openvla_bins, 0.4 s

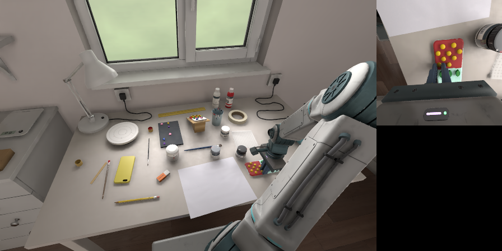R 338 199 747, 0 74 67, -19 -66 73, 10. Base. Head -11 42. Camera 1421, 0 -74 -67

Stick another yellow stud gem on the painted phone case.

128 127 127 128 128 128 19 128 128 128 128 128
